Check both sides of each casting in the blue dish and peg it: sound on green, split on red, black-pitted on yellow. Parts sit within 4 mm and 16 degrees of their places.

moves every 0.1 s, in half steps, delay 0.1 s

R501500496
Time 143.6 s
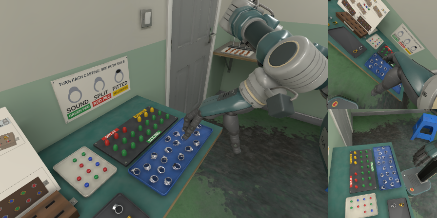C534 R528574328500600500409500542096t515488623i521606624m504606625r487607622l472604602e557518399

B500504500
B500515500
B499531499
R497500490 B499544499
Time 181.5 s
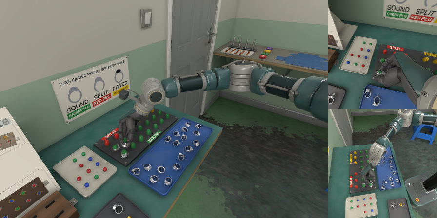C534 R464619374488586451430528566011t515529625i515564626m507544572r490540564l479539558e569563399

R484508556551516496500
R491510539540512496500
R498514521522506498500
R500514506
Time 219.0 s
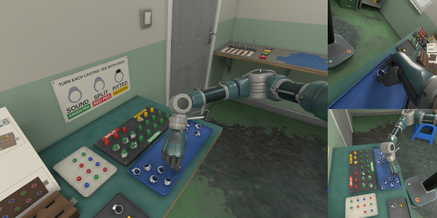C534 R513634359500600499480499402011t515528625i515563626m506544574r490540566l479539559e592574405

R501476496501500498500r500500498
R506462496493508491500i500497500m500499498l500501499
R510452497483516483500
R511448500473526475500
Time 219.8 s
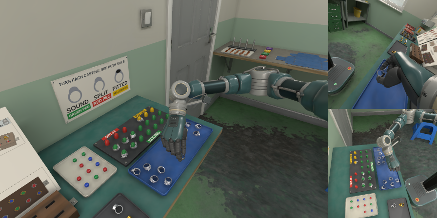C534 R516619359521594473455484412011t515527624i515563626m507543571r491540564l479540558e594572406

R483458515460538461500
R477456521460540461500
R470456527460540461500
R463456535460538461500
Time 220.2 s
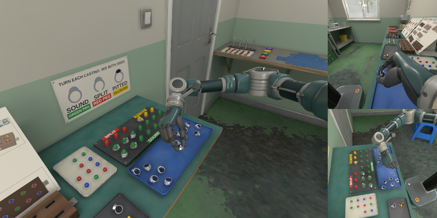C534 R513609361532572439427478435011t515527624i515563626m507543571r491540564l479540558e594573405

R458458541460538459500e487524490
R452460550460538459500e487538484
R450464556460540461500e486544482
R445468564462540461500e476540480
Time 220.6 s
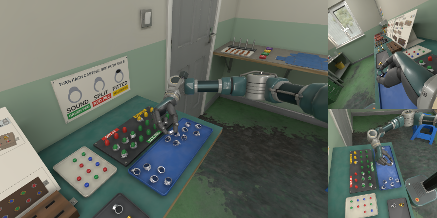C534 R504599370528541413407488464011t515527624i515563626m507543571r491540564l479540558e591578404

R442472570462538461500e470536478
R443476574462536461500e463532475
R447482574465536465500e462526476
R456490562470530471500e464514482
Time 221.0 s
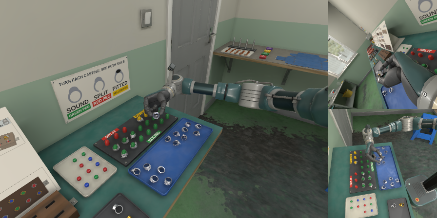C534 R491592384508508401401509492011t515527624i515563626m507543571r491540564l479540558e585585399

R468496548478522479500e470502488
R482496525488512487500
R495496507
hold
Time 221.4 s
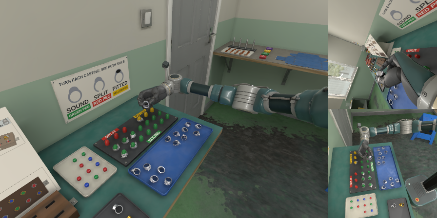C534 R483590396492490401403526506011t515527624i515563626m507543571r491540564l479540558e580587397

hold
hold
hold
R493514495512504496500
R484532496525508491500
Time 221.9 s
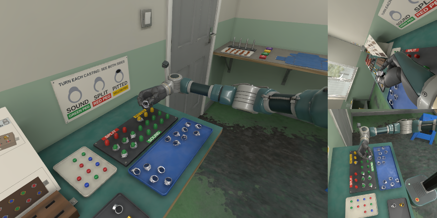C534 R483590396491490401404526506011t515527624i515563626m507543571r491540564l479540558e580587397

R476548501539514488500
R471558508550518483500
R473564519555520481500
R478562530557520480500
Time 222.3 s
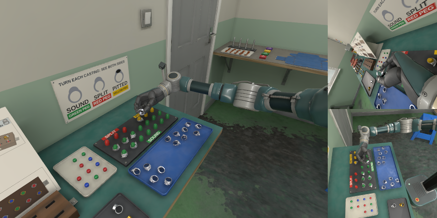C534 R478601397483517403407531522011t515527624i515563626m507543571r491540564l479540558e581584398

R484556541559520480500
R487550549560520478500e501464513
R493540557560520478500e499460513
R499530564560520478500e498462510
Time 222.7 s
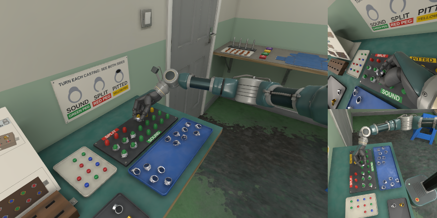C534 R473615406476557422417530547011t515527624i515563626m507543571r491540564l479540558e582579401

R505520569560520478500e494464509
R510510573559520480500e497464507
R516500575557520481500
R518498569555520481500
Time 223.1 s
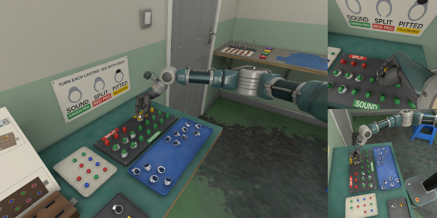C534 R474621423478587457429517569011t515527624i515563626m507543571r491540564l479540558e582571403

R517502556545516483500
R512508539533512487500
R509514521518506492500
R504512506
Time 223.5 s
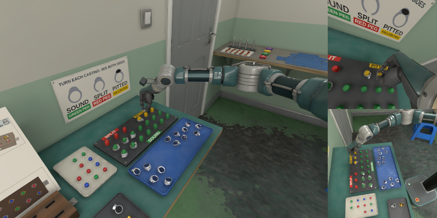C534 R477622437486598489439500579011t515527624i515563626m507543571r491540564l479540558e581567403

R503510497
R501502496502500501500
hold
hold
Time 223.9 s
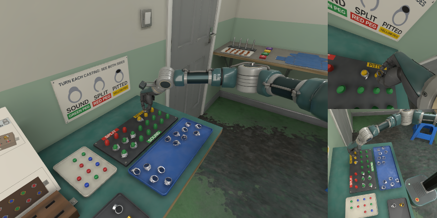C534 R478624438487599492439498579011t515527624i515563626m507543571r491540564l479540558e581568403

R503504499
R504510500
R503514499
R501518498
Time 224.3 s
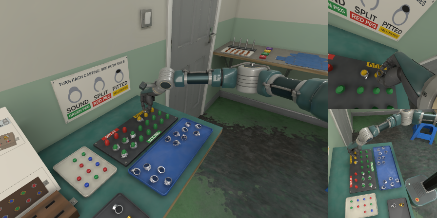C534 R478625438487599492439498579011t515527624i515563626m507543571r491540564l479540558e581568403

R501520496
R501518496
R501514496
R501508498
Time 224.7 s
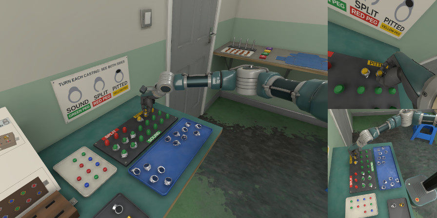C534 R478630438487599492439498579011t515527624i515563626m507543571r491540564l479540558e580570403

R501502498
hold
R501498496
hold
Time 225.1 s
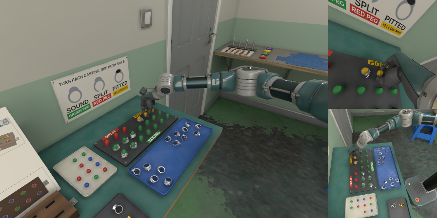C534 R478631439487599492439498579011t515527624i515563626m507543571r491540564l479540558e580571402

Rt501502500i500498499
Rt500501500i500499500
R501494496t500499500i500501500
R501492496t500499500i500502500
